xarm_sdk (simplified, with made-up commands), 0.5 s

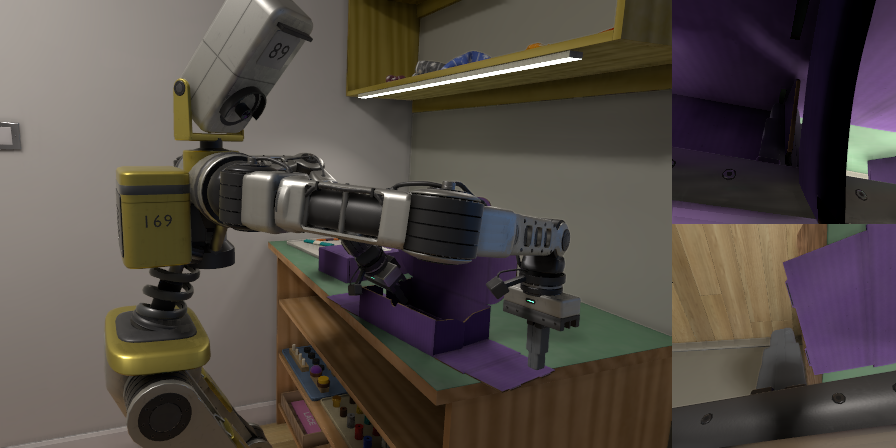R 481 -406 49, 0 -4 -100, -4 100 -4, 0. L 497 10 21, 64 3 -77, -4 100 0, 2. Base. Camera -158 -912 400, 45 88 -17, 89 -45 2
right.set_servo_cartesian([481.0, -406.2, 48.5, -177.9, 0.2, -177.8])
right.set_gripper_position(0)
left.set_servo_cartesian([496.8, 9.8, 21.2, 179.9, 39.8, -177.8])
left.set_gripper_position(15)
base.move(0.0, 0.0, 0.0)

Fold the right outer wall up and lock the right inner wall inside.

right.set_servo_cartesian([494.1, -409.4, 30.3, -182.9, -0.1, -180.2])
right.set_gripper_position(3)
left.set_servo_cartesian([496.4, 9.8, 13.9, 180.2, 41.9, -177.6])
left.set_gripper_position(0)
